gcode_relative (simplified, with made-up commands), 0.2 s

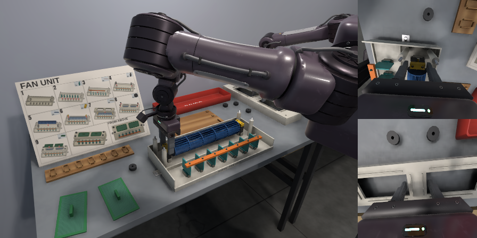R 553 -414 33, 0 0 -100, 98 -18 0, 57. L 501 239 58, -1 0 -100, 98 -18 -1, 49. Base. Camera -39 653 569, 65 -56 -51, -65 -76 1

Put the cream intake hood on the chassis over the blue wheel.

T1 G91 G1 X0.0 Y0.0 Z0.0 A0.0 B0.0 C0.0 S37.5
T2 G91 G1 X-0.3 Y0.0 Z0.3
